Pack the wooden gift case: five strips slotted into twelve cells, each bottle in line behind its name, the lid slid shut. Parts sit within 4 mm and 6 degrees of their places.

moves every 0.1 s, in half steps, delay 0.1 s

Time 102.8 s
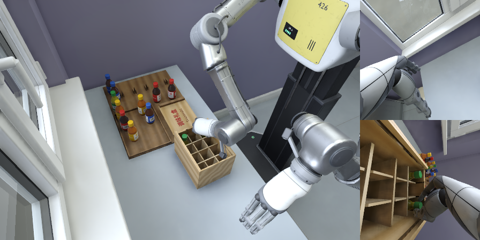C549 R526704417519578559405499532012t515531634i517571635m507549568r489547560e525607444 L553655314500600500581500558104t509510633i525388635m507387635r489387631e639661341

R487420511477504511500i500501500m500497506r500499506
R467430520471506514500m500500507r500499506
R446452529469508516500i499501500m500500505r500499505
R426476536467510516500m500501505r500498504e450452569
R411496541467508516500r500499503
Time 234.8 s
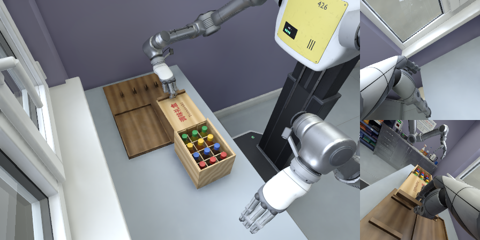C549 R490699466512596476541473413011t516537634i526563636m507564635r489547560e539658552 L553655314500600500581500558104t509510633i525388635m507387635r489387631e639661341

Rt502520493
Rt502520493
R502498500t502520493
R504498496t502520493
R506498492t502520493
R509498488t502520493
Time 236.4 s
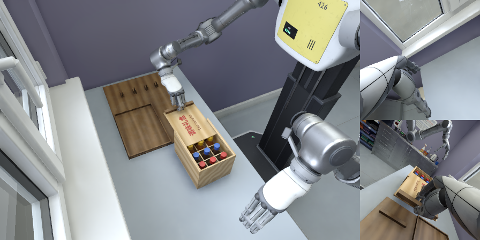C549 R501700445512596476542473413010t516537634i526563636m507564635r489547560e539663543 L553655314500600500581500558104t509510633i525388635m507387635r489387631e639661341

R536498434t502520493
R534498436t502520493
R534498436t502520493
R531498444t502520493e507516454
R525498457t502520493
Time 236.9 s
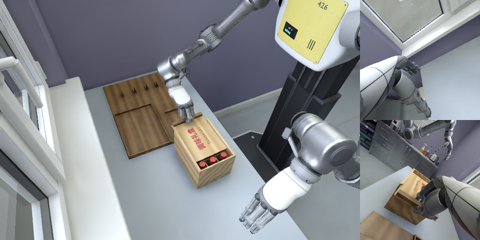C549 R509700427512596476542473413010t516537634i526563636m507564635r489547560e540667532 L553655314500600500581500558104t509510633i525388635m507387635r489387631e639661341

R518498471t502520493
R511498483t502520493
R509498488t502520493
R509498488t502520493
R507498490t502520493
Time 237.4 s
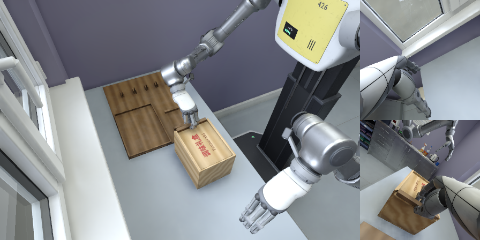C549 R513700421512596475542473413010t516537634i526563636m507564635r489547560e541669526 L553655314500600500581500558104t509510633i525388635m507387635r489387631e639661341

Rt502520493
Rt502520493
Rt502521493
Rt502520493
Rt501511497i499494498m499495498
Rt500500499i500500501m500499500
Rt500499500i500501500m500501500
hold
Rt500501500i500501499m500501499
Rt500500499i500502500m500502500
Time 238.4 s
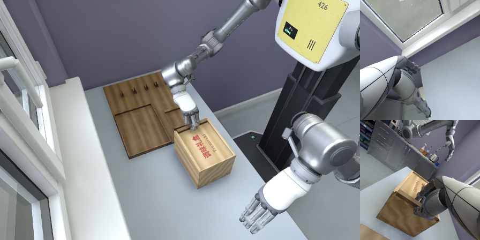C549 R513700419512596475542473413015t516534635i526564636m507565635r489547560e541669525 L553655314500600500581500558104t509510633i525388635m507387635r489387631e639661341

Rt499496500i500505500m500505500
Rt499494499i500508499m500507500r500498505
Ri500506500m500505500r500497507
Rt500498500r500497507
Rr500499506
hold
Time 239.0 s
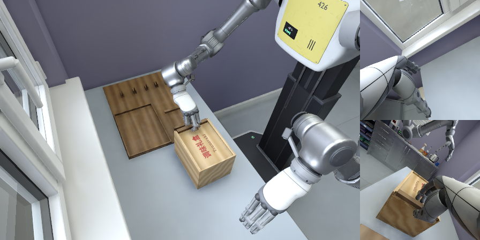C549 R513700419512596475542473413027t515528634i526572636m507572635r489544567e541669525 L553655314500600500581500558104t509510633i525388635m507387635r489387631e639661341

R502490502t500501500r500500503
R502476502
R502458502
R504440502
R514426507
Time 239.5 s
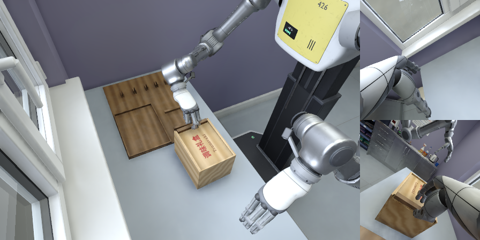C549 R513695419511596475542473413027t515529634i526572636m507572635r489543571e540668525 L553655314500600500581500558104t509510633i525388635m507387635r489387631e639661341

R531420516
R545428523
R555444525e511504517
R551462523
R537476518
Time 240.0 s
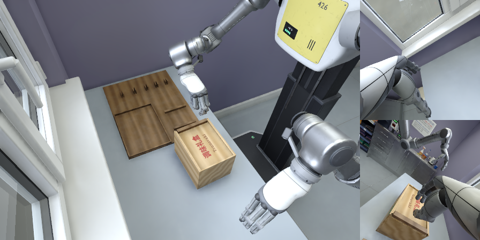C549 R522677423511596475541473413027t515529634i526572636m507572635r489543571e538667530 L553655314500600500581500558104t509510633i525388635m507387635r489387631e639661341

R521486511
hold
R504498502
hold
hold
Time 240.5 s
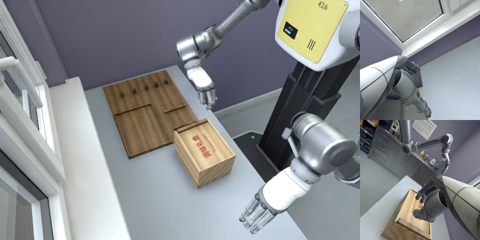C549 R527674425511596475542473413027t515529634i526572636m507572635r489543571e540667531 L553655314500600500581500558104t509510633i525388635m507387635r489387631e639661341

hold
hold
R500500504
hold
hold
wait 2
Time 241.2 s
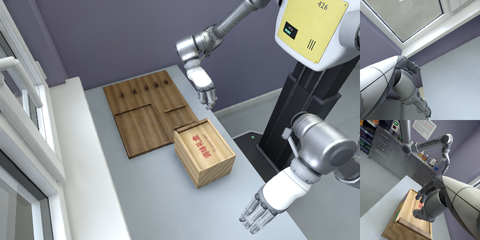C549 R527674426512596475542473413027t515529634i526572636m507572635r489543571e540667532 L553655314500600500581500558104t509510633i525388635m507387635r489387631e639661341

hold
hold
hold
hold
hold
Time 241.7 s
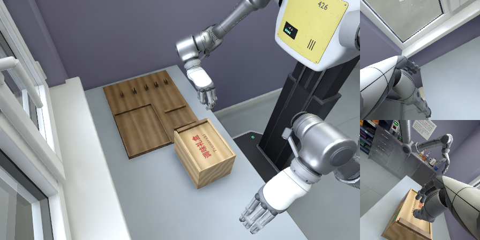C549 R527674426512596475542473413027t515529634i526572636m507572635r489543571e540667532 L553655314500600500581500558104t509510633i525388635m507387635r489387631e639661341

done
